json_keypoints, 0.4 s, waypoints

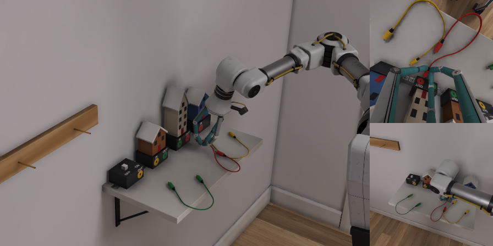R 625 -155 34, 29 1 -96, 10 99 4, 4, tips 0 -17 198, 2 -1 199, -5 2 201. Base. Camera -213 1381 1095, 44 -75 -49, -85 -53 3
{"arm": {"points": [590.2, -156.0, 148.6, 623.6, -166.9, 33.3, 626.1, -143.0, 34.2], "thumb": [0.0, -17.0, 198.5], "index": [2.3, -1.2, 198.9], "middle": [-5.2, 2.3, 200.7]}, "base": [0.0, 0.0, 0.000]}

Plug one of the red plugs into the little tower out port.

{"arm": {"points": [604.4, -159.1, 140.6, 638.4, -171.7, 25.4, 641.0, -144.7, 26.4], "thumb": [0.0, -11.5, 197.1], "index": [-7.9, -4.3, 195.2], "middle": [8.0, -4.8, 195.3]}, "base": [-0.3, -0.2, 0.000]}
